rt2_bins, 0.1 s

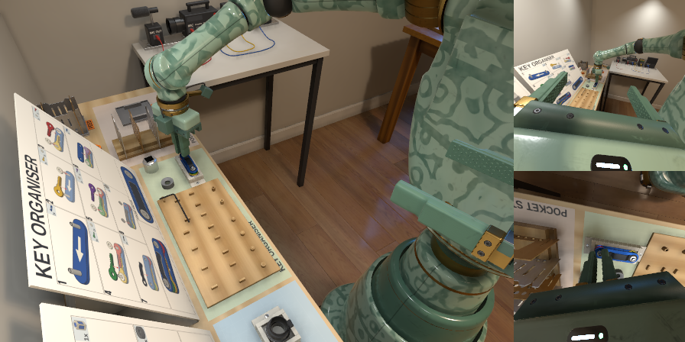R 453 -508 45, 0 0 -100, -39 92 0, 10. L 341 17 354, 21 -97 -7, -97 -21 -12, 110. Base. Camera 613 134 577, -37 -63 -69, -87 50 1

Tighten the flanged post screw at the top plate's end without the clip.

0 129 128 128 127 128 167 231 128 128 128 128 128 128 0 128 128 128
